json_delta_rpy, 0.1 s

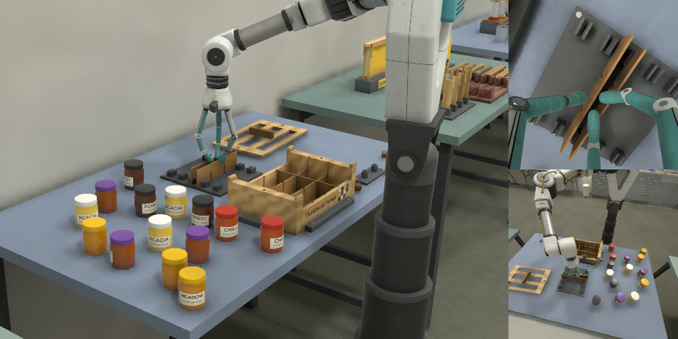R 585 -339 65, -1 0 -100, 98 -20 -1, 18, tips 0 -15 200, 13 8 199, -13 8 199. Base. Camera -217 1395 800, 34 -86 -37, -92 -38 3

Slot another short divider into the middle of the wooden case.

{"arm": {"position": {"x": -0.4, "y": 0.0, "z": -1.7}}}
